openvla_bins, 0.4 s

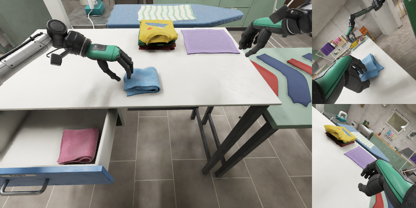R 312 -189 517, -11 49 86, -18 -86 47, 22, tips 15 28 124, 21 65 126, 4 65 126, -12 67 122, -28 69 109. L -119 -99 536, 35 59 72, -94 25 26, 27, tips 15 -26 124, 21 -67 125, 4 -68 125, -13 -68 122, -27 -70 109. Base. Head 0 42. Camera 1283, 0 -65 -76

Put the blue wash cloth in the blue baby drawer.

128 128 128 128 128 128 61 128 128 128 128 128 128 128 128 128 128 128 128 128 128 128 124 114 115 126 100 122 91 128 131 128 128 124 128 128 126 128 128 124 128 128 126 128 128 128 128 128 128
